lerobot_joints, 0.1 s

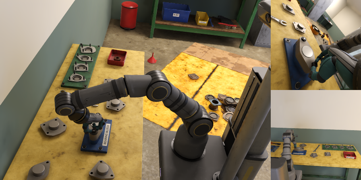R joints -13 41 1 67 -12 110 162, 459 52 71, -3 -1 -100, -85 -53 3, 9, tips 15 24 90, 15 54 93, 6 38 53. Torso joints 469. Base. Camera 350 812 836, -3 -81 -58, -99 -4 11
{"j1.pos": -13.1, "j2.pos": 40.7, "j3.pos": 1.4, "j4.pos": 66.7, "j5.pos": -12.3, "j6.pos": 109.9, "j7.pos": 162.1, "grip.pos": 11, "thumb_x.pos": 14.7, "thumb_y.pos": 24.3, "thumb_z.pos": 90.4, "index_x.pos": 14.9, "index_y.pos": 53.7, "index_z.pos": 92.6, "middle_x.pos": 5.7, "middle_y.pos": 37.5, "middle_z.pos": 53.2, "t1.pos": 468.6, "forward.pos": 0.0, "left.pos": 0.0, "turn_left.pos": 0.0}

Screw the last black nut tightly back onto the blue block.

{"j1.pos": -16.3, "j2.pos": 32.9, "j3.pos": 4.0, "j4.pos": 79.2, "j5.pos": -25.8, "j6.pos": 99.4, "j7.pos": 143.7, "grip.pos": 18, "thumb_x.pos": 13.7, "thumb_y.pos": 19.3, "thumb_z.pos": 90.4, "index_x.pos": 13.9, "index_y.pos": 59.7, "index_z.pos": 91.6, "middle_x.pos": 5.7, "middle_y.pos": 36.6, "middle_z.pos": 56.2, "t1.pos": 468.6, "forward.pos": -0.1, "left.pos": 0.1, "turn_left.pos": 0.0}
